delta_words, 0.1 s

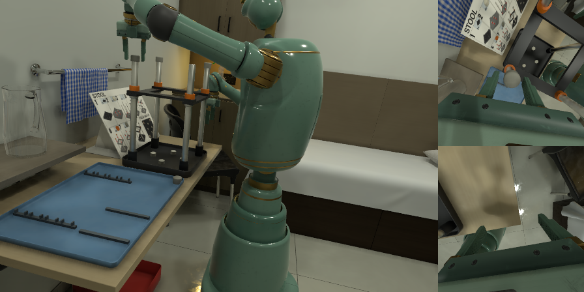R -12 332 1549, 0 100 0, 19 0 98, 110. L -312 38 1134, -1 97 24, 100 0 5, 49. Base. Camera 1231, 3 29 96, 99 -11 0

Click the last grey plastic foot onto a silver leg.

R right 0 L up 6 near 1 B500500500
